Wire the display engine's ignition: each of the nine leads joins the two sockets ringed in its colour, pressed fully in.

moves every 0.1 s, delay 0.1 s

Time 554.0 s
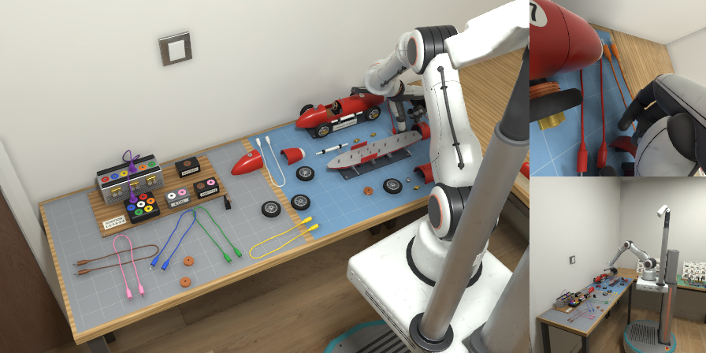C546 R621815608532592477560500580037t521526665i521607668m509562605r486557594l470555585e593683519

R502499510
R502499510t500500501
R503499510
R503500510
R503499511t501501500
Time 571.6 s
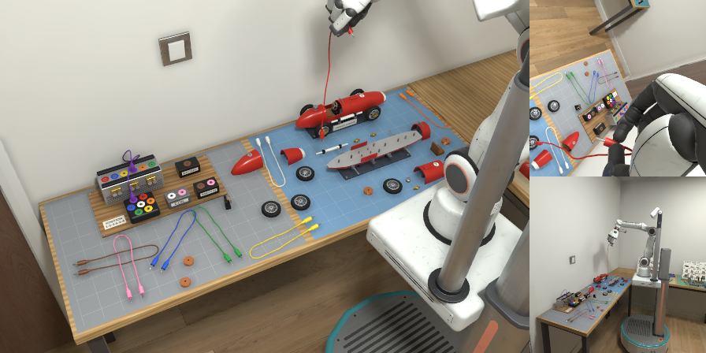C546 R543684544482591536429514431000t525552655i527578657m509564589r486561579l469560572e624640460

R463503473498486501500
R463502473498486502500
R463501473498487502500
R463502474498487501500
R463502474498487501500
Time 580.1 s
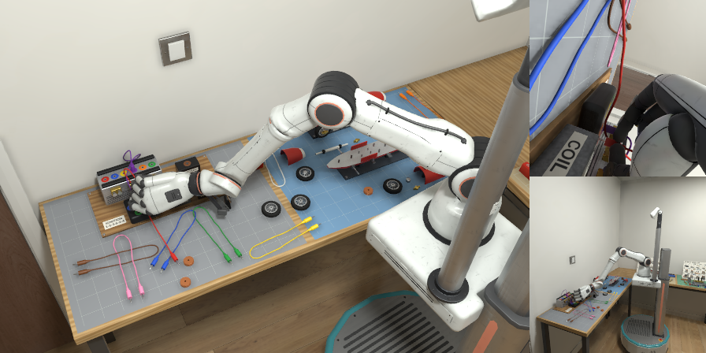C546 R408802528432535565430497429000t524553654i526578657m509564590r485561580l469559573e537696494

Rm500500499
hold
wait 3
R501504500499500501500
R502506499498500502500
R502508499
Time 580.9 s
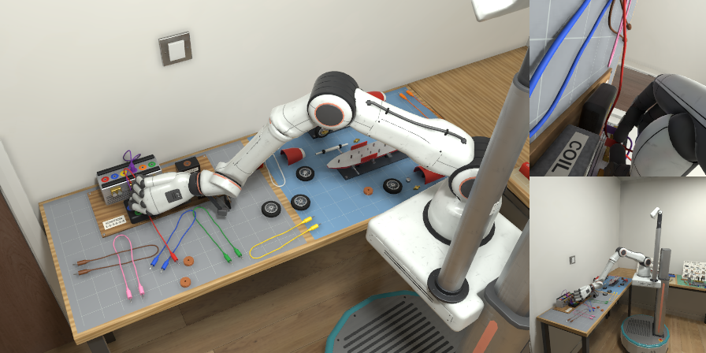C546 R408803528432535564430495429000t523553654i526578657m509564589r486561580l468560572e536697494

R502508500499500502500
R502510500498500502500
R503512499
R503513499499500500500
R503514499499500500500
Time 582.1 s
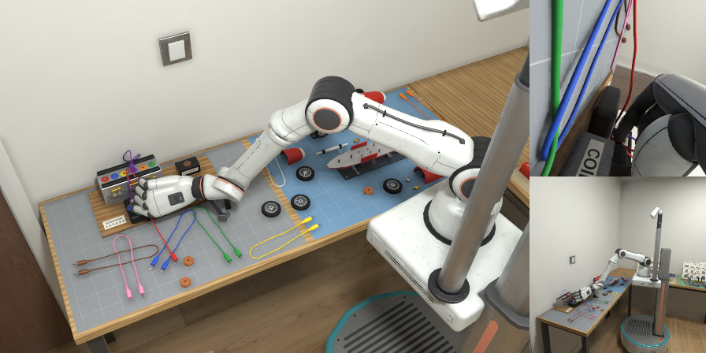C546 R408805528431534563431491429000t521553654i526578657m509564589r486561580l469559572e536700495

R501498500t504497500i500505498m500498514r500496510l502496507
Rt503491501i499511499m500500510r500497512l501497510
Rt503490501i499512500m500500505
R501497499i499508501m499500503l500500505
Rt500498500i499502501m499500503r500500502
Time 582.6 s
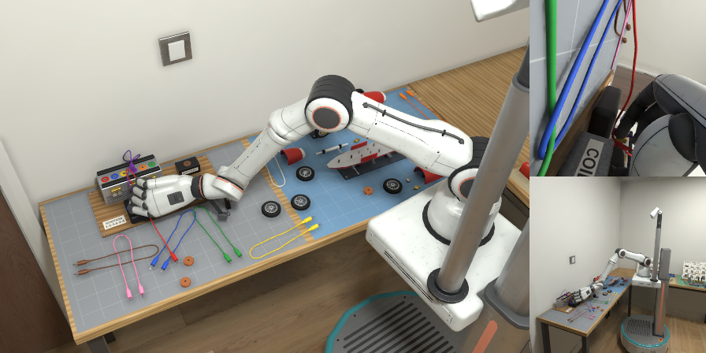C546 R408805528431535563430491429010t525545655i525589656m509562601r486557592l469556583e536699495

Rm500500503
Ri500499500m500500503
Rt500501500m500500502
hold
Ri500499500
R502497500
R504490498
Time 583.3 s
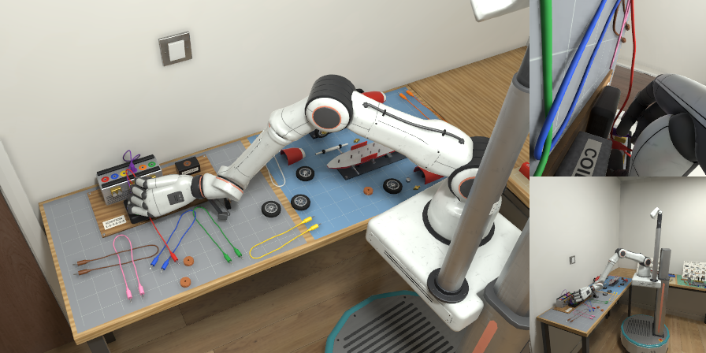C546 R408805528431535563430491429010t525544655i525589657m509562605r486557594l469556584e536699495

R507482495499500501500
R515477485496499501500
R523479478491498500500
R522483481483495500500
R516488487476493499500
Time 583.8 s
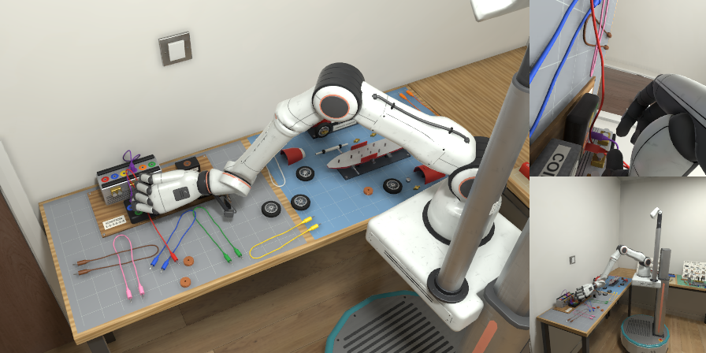C546 R415796520429540557433483428010t525544655i525589657m509562605r486557594l469556584e541686494

R513493490473492497500
R513496488472491495500
R513498487473490493500
R513500486474490490500
R513502485474490487500
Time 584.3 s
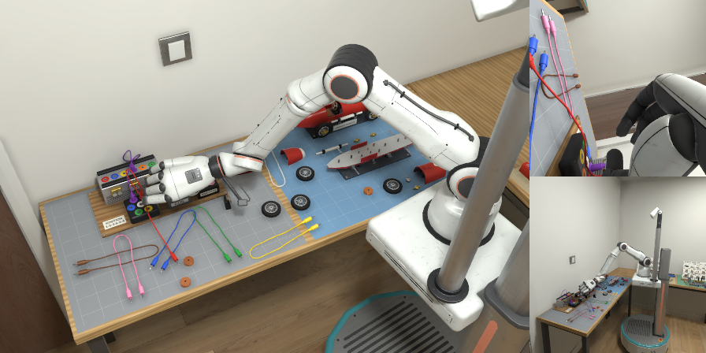C546 R422795511427566519441454434010t525544655i525589657m509562605r486557594l469556584e546683501

R513503485476490485500
R512504484478490483500
R510505484480491480500
R510506483483492477500
R509507483487492475500
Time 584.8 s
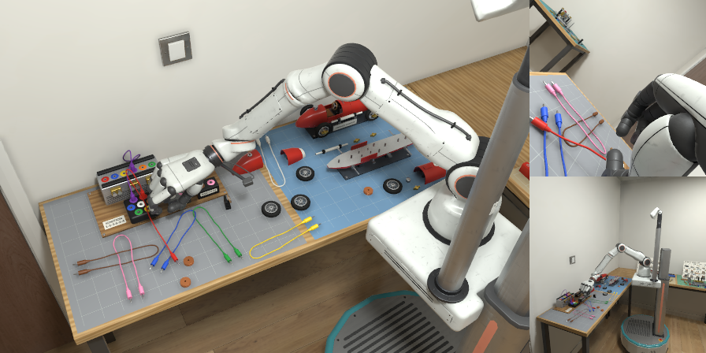C546 R430798500454585477435449443010t525544655i525589657m509562605r486557594l469556584e545689506

R508509482491494474500
R507510483494496472500
R505510485499499472500
R504511487502502473500
R502509490504504478500
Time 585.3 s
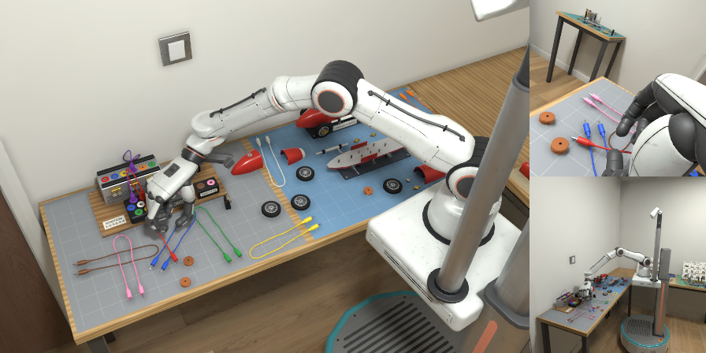C546 R436805491503594465420481443010t525544655i525589657m509562605r486557594l469556584e538700503

R500507495505504485500
R500502498503502493500
hold
hold
R503499498t500497500i500503500
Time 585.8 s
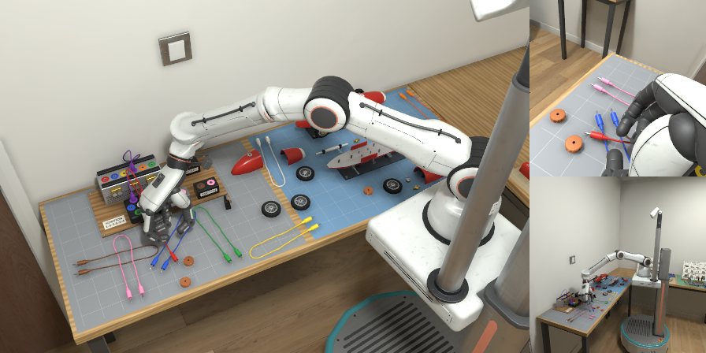C546 R437808489520593469416500446010t525544655i525589657m509562605r486557594l469556584e536704500

R505500494500499500500t499491500i499508500
R507500490500496500500t498486503i498513503
R508500488500494500500t494486510i497511508
R509501487500492500500t495490510i498509509
R508502488500490500500i498506507
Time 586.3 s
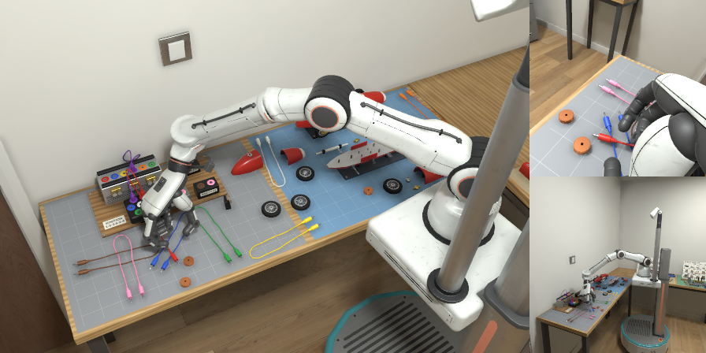C546 R439809485522593470420500440032t521529661i522603663m509562605r486557594l469556584e536703498

R507506489500492500500
R506509492500495500500
R504508496
R502506499t502499500
R502504499
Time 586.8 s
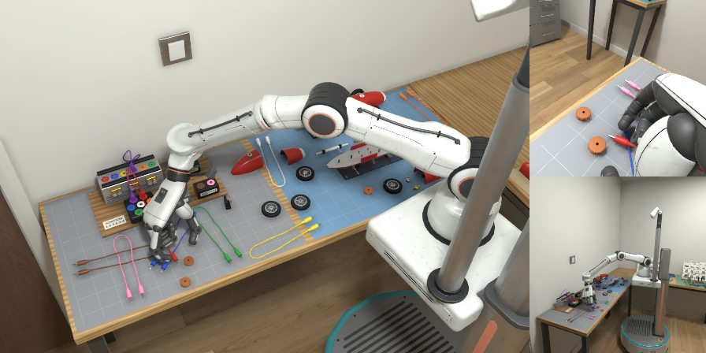C546 R442813481525593473427500432037t519527665i521608667m509562605r486557594l469556584e534707497

R502502500
R503502502
R505502505
R507501510
R509500514
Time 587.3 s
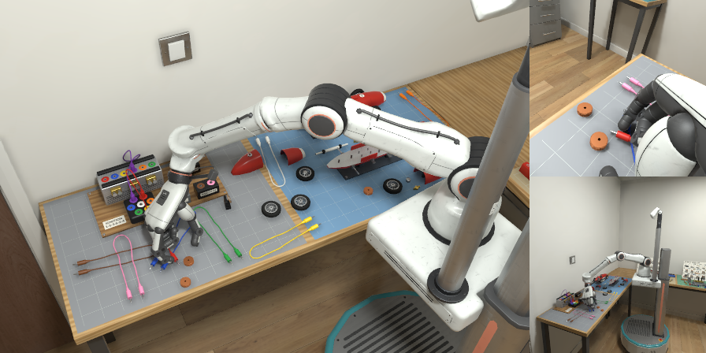C546 R443815482525593473427500432038t521526666i521608667m509562605r486557594l469556584e535707499

R510500516
R510499516
R511499515i500499499
R513499513
R514499511
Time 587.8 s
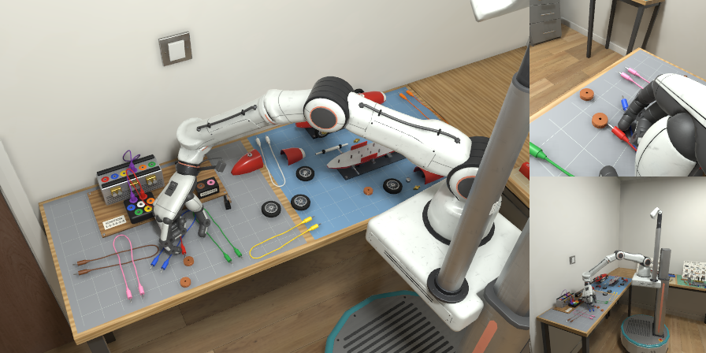C546 R448815491525593473426500432037t521526666i521607667m509562605r486557594l469556584e537704503

R514499509
R509499505
R504499501i500500501
hold
hold
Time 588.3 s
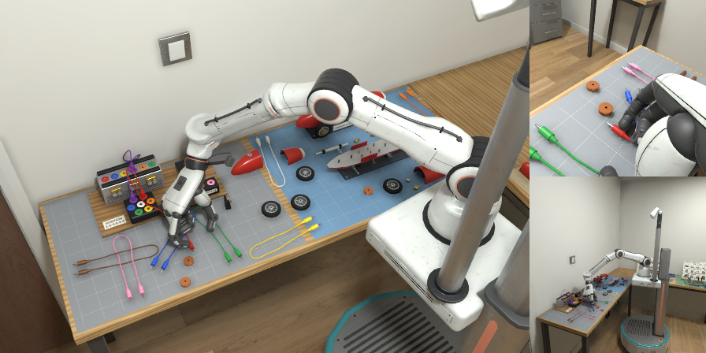C546 R452815494525593473426500432038t521526666i521608667m509562605r486557594l469556584e538702504

R501493499t501504493i500499500
R500488499t503510489
R499486499500498500500t503512490
R499489499500497500500t502510495
R496496497500495500500
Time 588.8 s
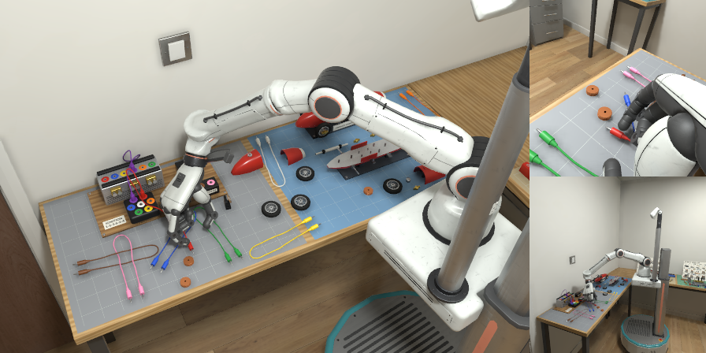C546 R452811494525593473428500431026t524537655i521607667m509562605r486557594l469556584e538700504

R492503496500493500500
R491507495500493500500
R491507495500493500500t500501500
R491507496500493500500t500502500
R492507496500493500500
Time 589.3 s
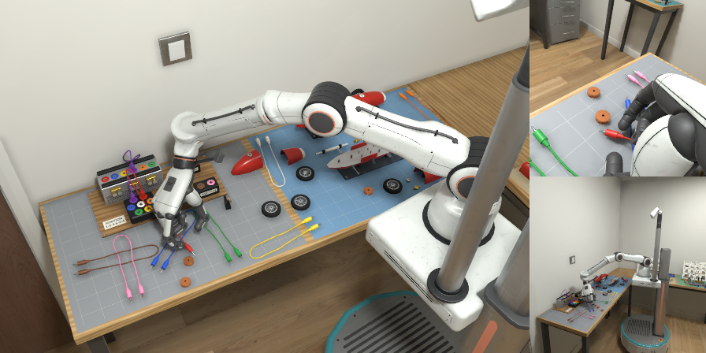C546 R447813492529593477437500422022t524541654i521607667m509562605r486557594l469556584e534716502

R494505496500494500500
R496503497500496500500
R498502498
R501501499500499500500
R502499500
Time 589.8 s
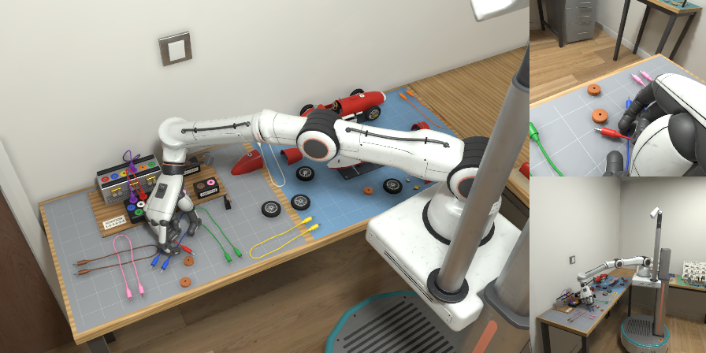C546 R444816491531593480444501417021t524542654i521607667m509562605r486557594l469556584e533729501

Rt500498499i501496499
Rt501506497i502487497m500500496r500500497l501500497
Rt502515494i504476493m500499495r500500496l501501496
Rt503520491i505473490m500500495r500500496
Rt500492503i499510498m500500504r500500503l500499503
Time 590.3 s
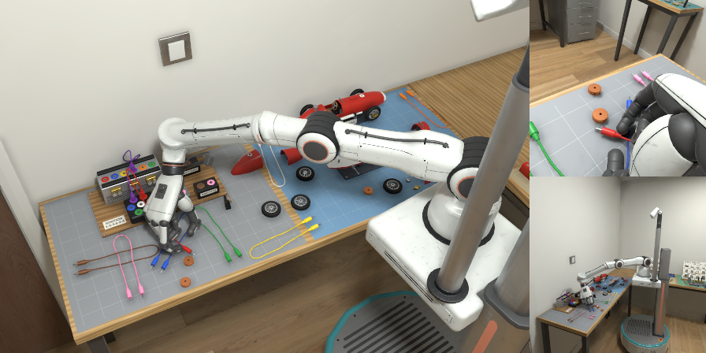C546 R444816491531593480444501417000t526555649i525584660m509561600r486557590l470557581e533730501

R503498500t499488506i499515496m500501505r500500504 B500501500
R505498501t498488507i498511498 B500503500
R506498502i500496497 B500506500
R508499503i501494499 B501508500
R509499504i501494500 B501509500
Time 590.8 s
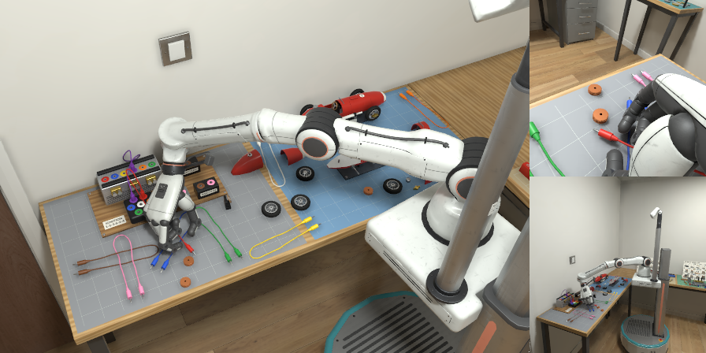C546 R444816491531593480444501417012t524544655i524594657m509562605r486557594l470555585e531725501

R511499505t501507498i501495498m500500499r500500499l500500499 B501510500
R513498505t502515494i502488494m500500496r500500496l501501497 B500512500
R513498506t500498499i500498499m500500501r499500500l501500500 B500514500
R514498507t500501499i501493499m500500499r500500498l501500499 B501515500
R515499508t499491504i499505504m500500503r500500502l500500502 B501515500
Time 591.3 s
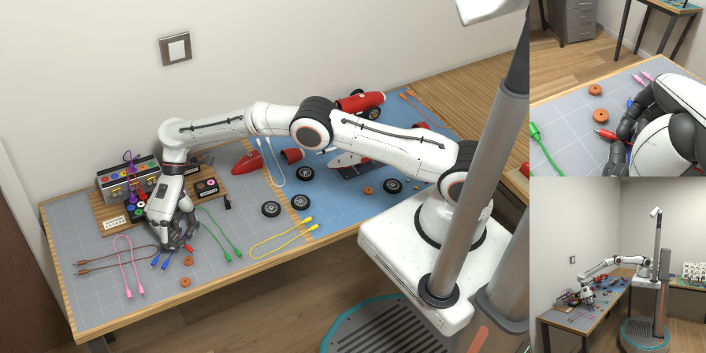C546 R444816491531593480444500417001t525551652i526585654m509562604r486557592l470555583e527715500

R516499507i499503502 B501516500
R516498506 B501516500
R514498507t500498500 B501516500
R514499508500500500500 B501515500
R513499506 B501513499
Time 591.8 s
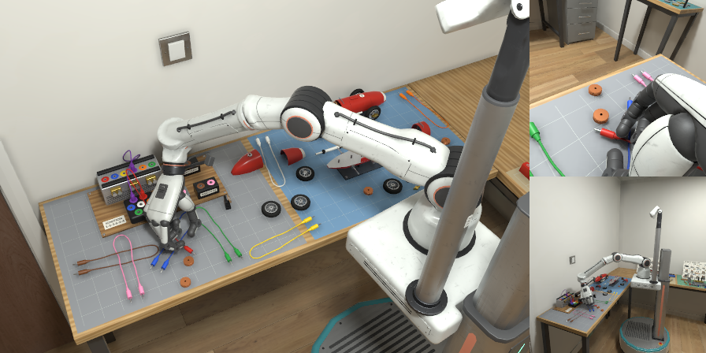C546 R444816491531593480444500417009t524545654i525588657m509562606r486557594l470556585e522708498

R513499505 B501512499
R512498505 B501511500
R510498504 B501510500
R508499504 B500508500
R506499503 B500506500
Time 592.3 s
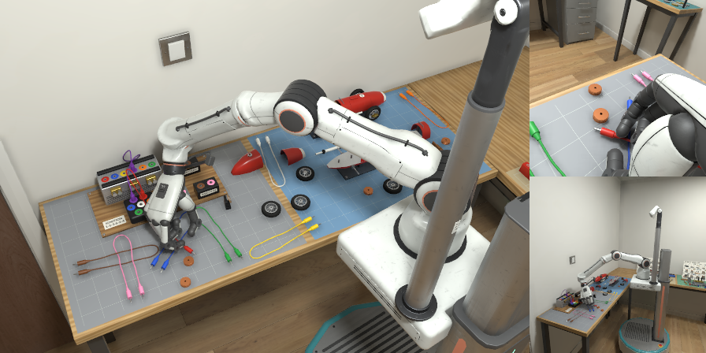C546 R444816491530593480444500417009t525545654i525588657m509562606r486557594l470556585e519703497

R505499501 B500504500
hold
hold
hold
R501498492500499500500
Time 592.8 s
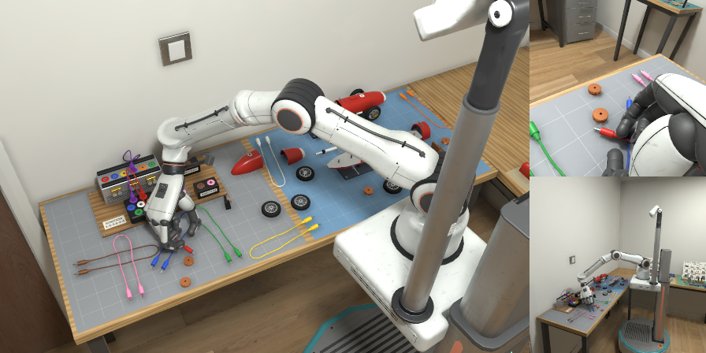C546 R444816491531593480444500417009t525545654i525588657m509562606r486557594l470556585e518703497

R501499485500498500500
R500503484
R501507488500499500500
R501507494499499501500
R501506498
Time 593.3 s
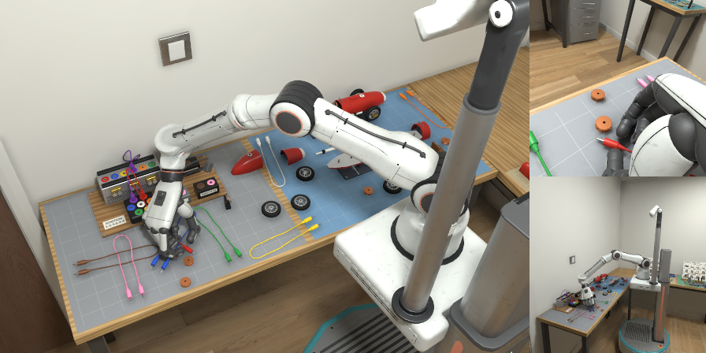C546 R444818485531593480446501416009t525545654i525588657m509562606r486557594l470556585e517703494

R501503500500500500500
hold
hold
Rt500503500i500498500
Rt500506500i501495500
hold
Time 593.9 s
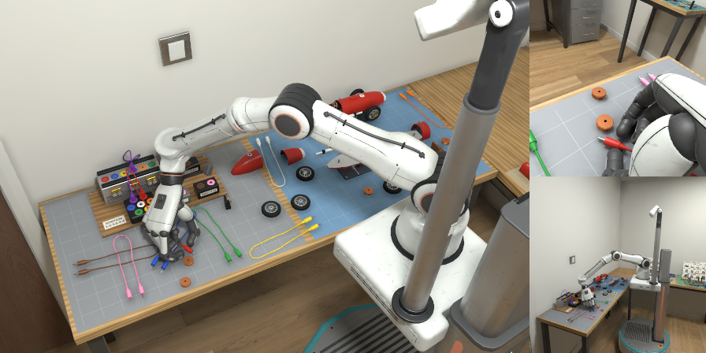C546 R444819485531593480446500416007t525546654i525587656m509562606r486557594l470556585e517704494

Ri501495500
Ri500496500
Rt499502500i500496500
Rt499502500i500495500
Rt500499500i500499500
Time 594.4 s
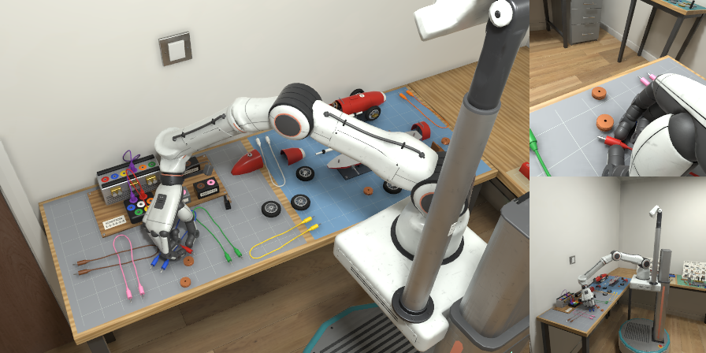C546 R444819485531593480446500416000t525551654i526581657m509562606r486557594l470556585e517704494

Rt500502499i500498498m500500498r500500499l500500499
Rt501505497i501495496m500499495r500500496l501500496
Rt501508497i501493496
Rm500500495r500500496l501501496
Rt501505499i501496499m500500495r500500496l501501496
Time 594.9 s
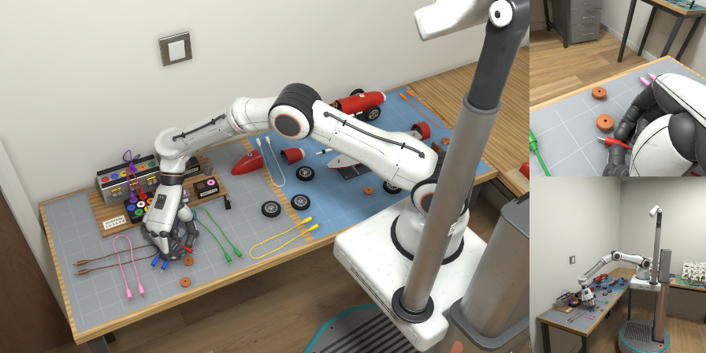C546 R444819485531593480446500416000t525552653i526579655m509561601r486557590l470556581e517704494

Rt500502500i500498500r500500496
Rm500500496r500501496l500501497
Rt500502499m500500496r500501496l500501497
Rm500500496r500501496l500501497
R502494500t501504499i501496499m500501496l500501497
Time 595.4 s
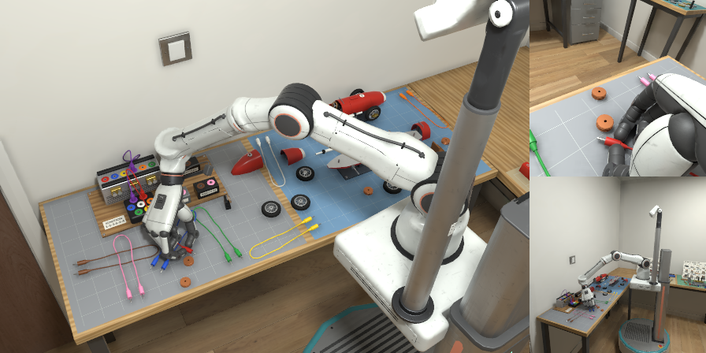C546 R444819485531593480446500416000t525552654i526580656m509561594r486558584l470558576e517704494

R502485500r499501497
R501477502496503506500
R502475504489507514500m500502498r499502498l500501499
R502476508486511520500t500505498i500495498
R500478510487514522500t501506497i501494497r500502499
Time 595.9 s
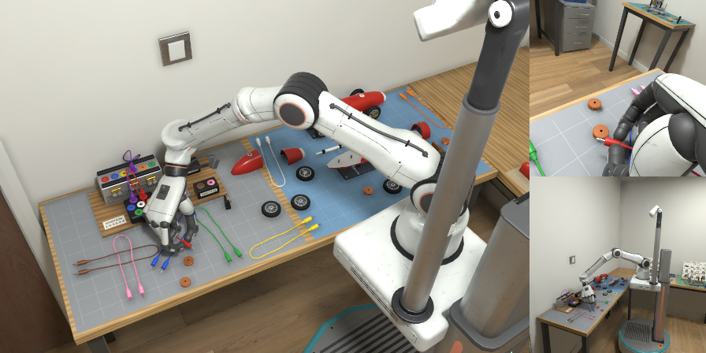C546 R443809486512594467440480422000t525552654i526579657m509564590r486559580l469559573e523693498

R498478510489515523500t501507497i501493497r500502499
R495480511493517523500t501508496i501492496
R492481512497518523500t501509496i501492496l500500499
R490481513501519521500
R488482513506520520500t502510496i502491496
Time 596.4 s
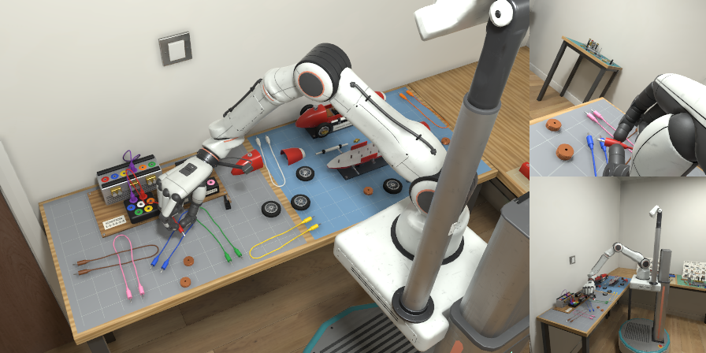C546 R436797492461584462436446446000t524552654i526578657m509564589r486561579l468560572e533681502

R486483514511520519500
R483485514514519517500
R481486515517519514500
R479487514520518512500
R478486515523518510500
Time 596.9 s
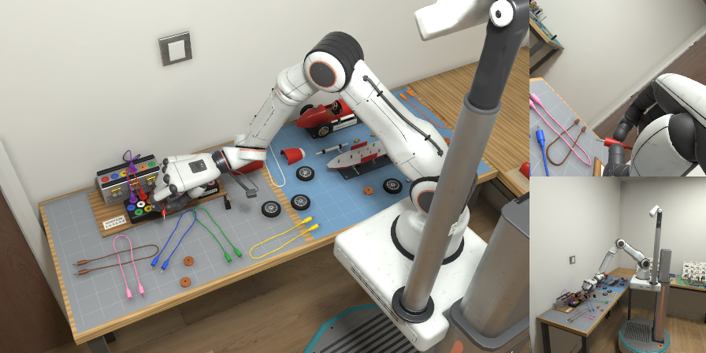C546 R426789501432573499436439453000t525553654i527578657m509564589r486561579l468560572e535672494

R477488515523517508500
R475489516524517506500
R474490516525518503500
R472490517525518501500
R471490518524519499500
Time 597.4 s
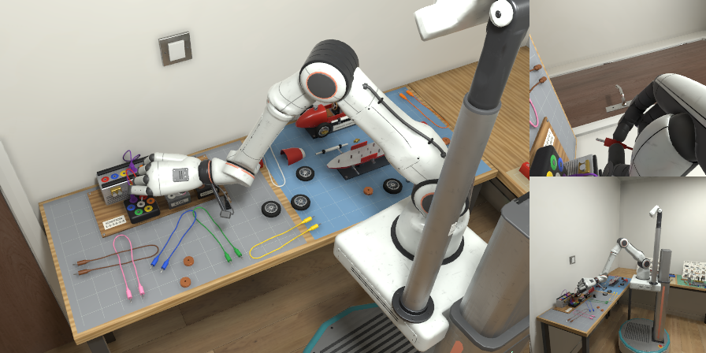C546 R411782513433554550426453451000t525553654i527578657m509564589r486561579l468560572e530672482

R468490519523520497500
R467490519521521495500
R465491520518522494500
R467492520514521493500
R472493517508518493500
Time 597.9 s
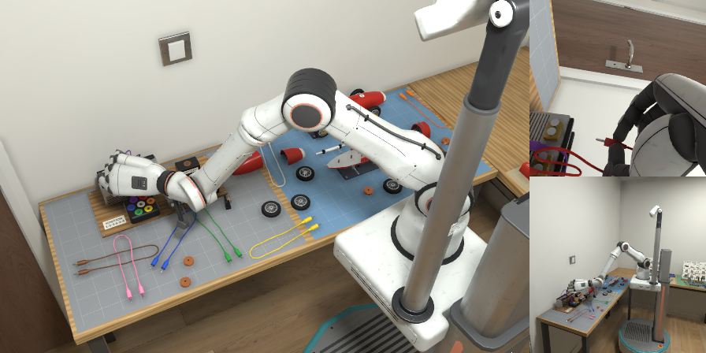C546 R395777527464533587407476471000t525553654i527578657m509564589r486561579l468560572e518685471

R476493514504516493500
R477494513502514493500
R480496511499512492500t501510496i501490495
R486497508496509492500
R493497502
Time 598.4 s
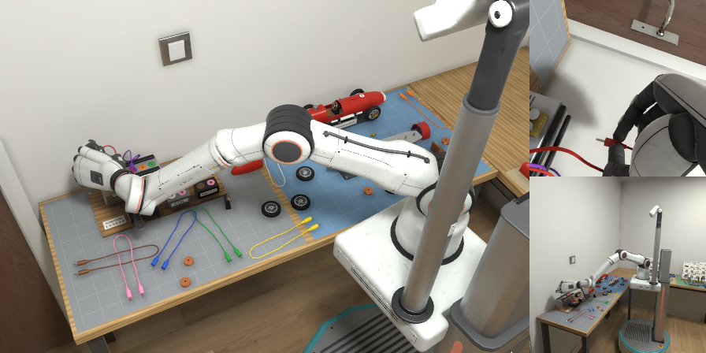C546 R384775536498534594400494499000t524553655i526578657m509564589r486561579l468560572e511703468

R498497500499500499500
R500498499
Rt501507497i502493496
Rt501505498i501495498m500500499
hold
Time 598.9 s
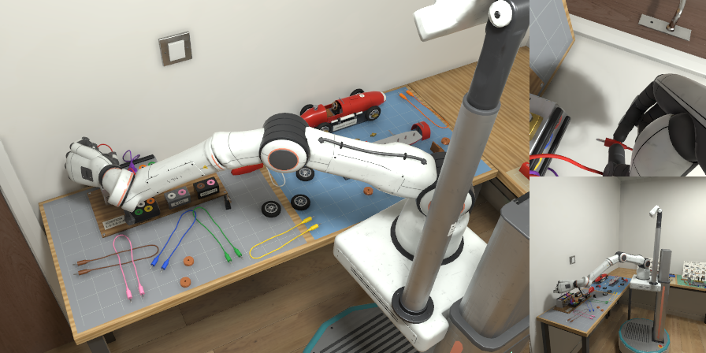C546 R383775536498535594400496500000t524552655i526578657m509564589r486561579l468560572e510704468

hold
R501505499499500501500m500500501
R501512499498500501500
R501522499498500501500i501494497
R501527499498500501500
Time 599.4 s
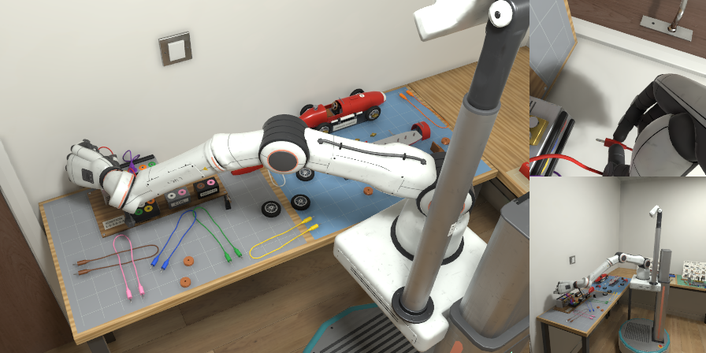C546 R383779536498537593400495500000t524552655i526579657m509564589r486561579l468560572e509707469

R502525499
R502515500500499501500i501495497
R501508500
R501506500
R501505499
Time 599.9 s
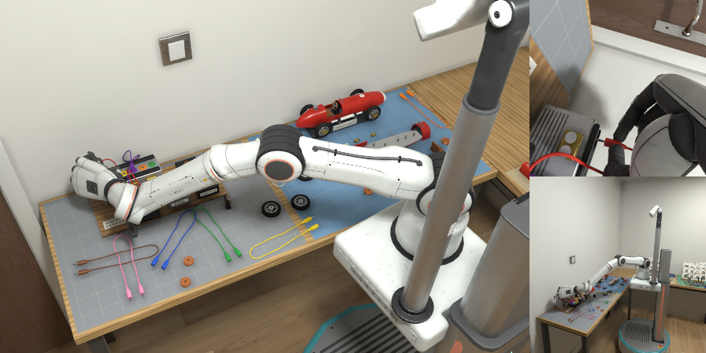C546 R383790536497538592400494499000t525552655i526579657m509564589r486561579l468560572e508713469

R502503499
hold
hold
Rt501506497i501494497
Rt501507497i501493497
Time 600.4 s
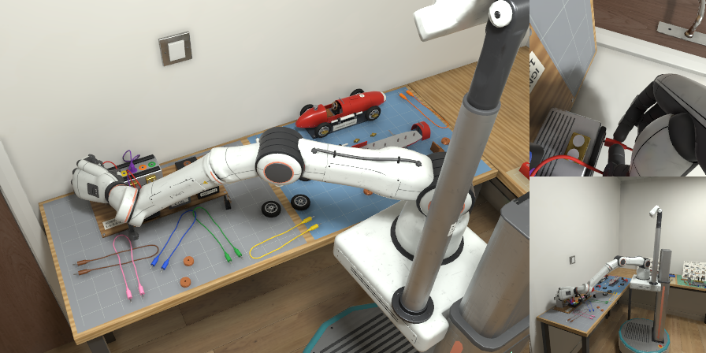C546 R383791536497538592400494499000t524552655i526579657m509564589r486561579l468560572e508713469

R501500500t501510496i502490495r500500501l501500501
R501501501t502517492i503484491m500499502l501499502
R502502501t504525487i505477485
Rt504525486i505476485m500500501l501500500
R502502500m500501499r500500499
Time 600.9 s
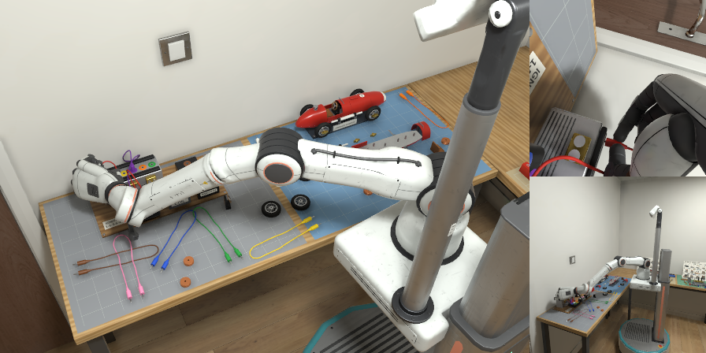C546 R383792536497538592400494499000t524553655i526578657m509563591r486561581l469559574e508714469

hold
R502502500m500500499l500500499
R502501500
hold
hold
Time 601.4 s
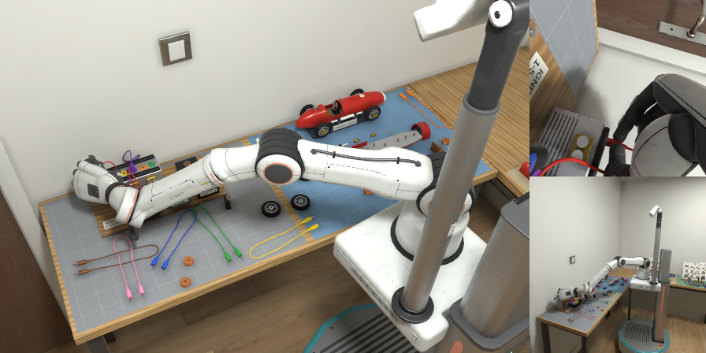C546 R383792536497538592400493499000t524553655i526578657m509564590r486561580l469559572e508714469

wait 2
R502502500500500501500
R502504499500500502500
R502505499500500502500
R502507499500500502500
R503509499499500502500
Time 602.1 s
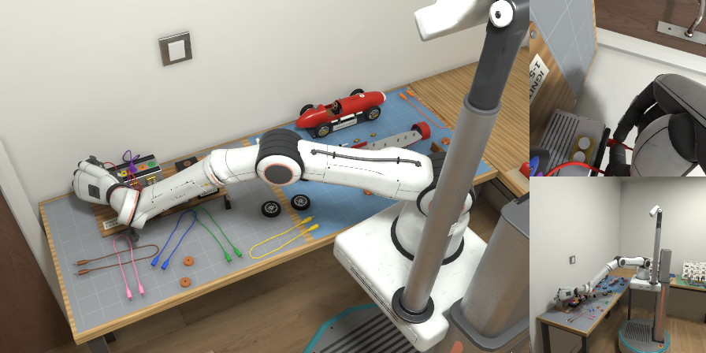C546 R383793536496538592400491499000t523553655i526578657m509564590r486561580l469559572e508715469

R503511499500500502500
R503512500500500502500
R503512499
R503510499
R503511499
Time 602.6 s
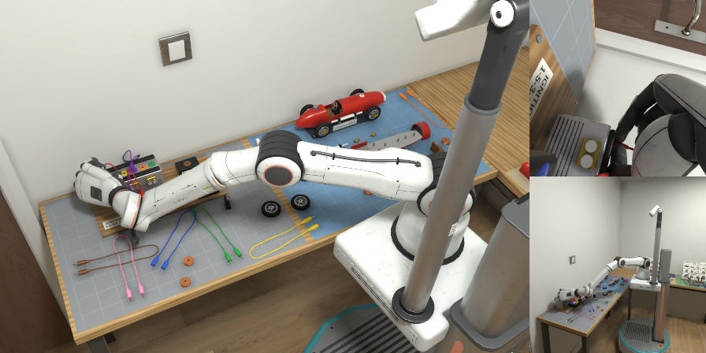C546 R383795536495538592401487499000t521554655i526578657m509564590r486561580l469559572e508716469

hold
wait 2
R502505500t507522487i505479486m500500501l500500501
R502500500t505510494i502491493m500499506r499500504l502497503
R502499500t504496499i500505498m499500509r500495508l501499506
Rt503491500i499511500m499499509r500498508l501498507
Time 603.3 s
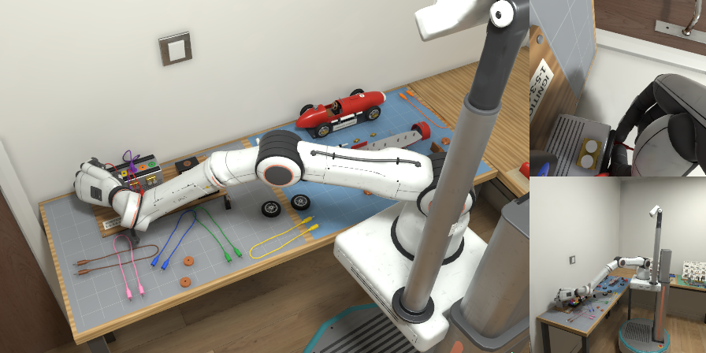C546 R383795536495539592401488499000t522553654i526578656m509563593r486560582l469557574e508715469

R501499499t503490501i498512501l500499505
Rt503490501i498508501m500500503r500500503l500499502
R502499500t503493501i499502500m500500503r500500503l500500502
R502499500t503495501i500499500m500500503r500500503l501500502
Rt503497501m500500503r500500503l501500502
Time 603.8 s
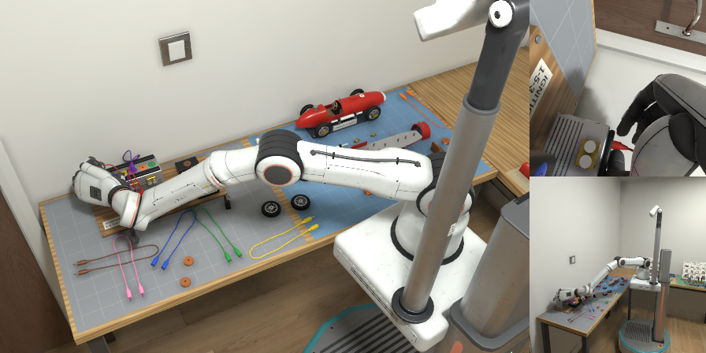C546 R383794536495538592401488499012t523543654i525590657m509562601r486558590l469556581e508715469

Rt503498501m500500503r500500503l501500502
Rt503499501r500499502l500500502
Rt503500501i500499500m500500502
R502499500t503500501l501499501
R502492498t503501501m500500501
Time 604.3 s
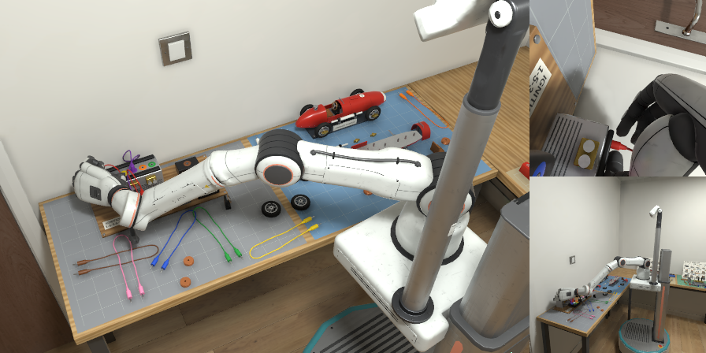C546 R383794536495538592401488500012t524543655i525589657m509562605r486557594l469556584e508715469

R502483493500500501500
R505473478497501502500t502501500
R512468468493502503500t499501499
R527470479489504504500t498501499
R541476498485507503500
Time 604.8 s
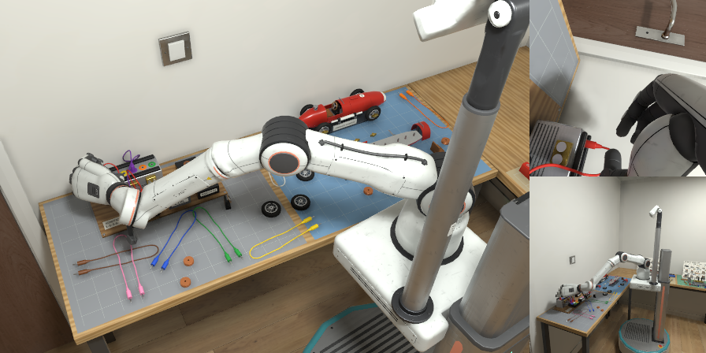C546 R388782525495547588401484503010t526544655i525589657m509562605r486557594l470555584e512697465

R550480512483509503500
R553484517484511503500
R554488521486512503500
R553490523487513503500
R554493525488513503500
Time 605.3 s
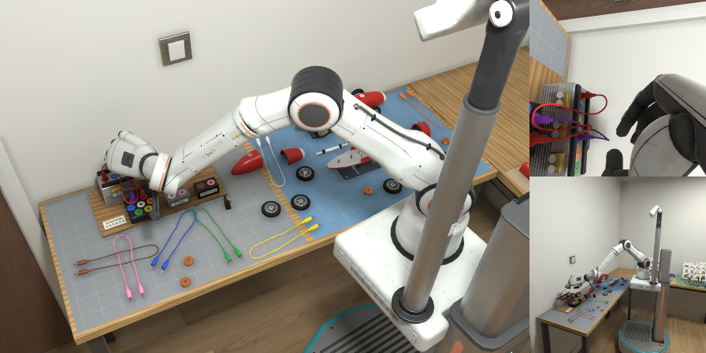C546 R416776534504569572405480525010t525544655i525589657m509562605r486557594l470555584e527671470

R553494525489514503500
R553495526489514504500
R552495526490514504500
R553496527490515505500
R553497527491516505500
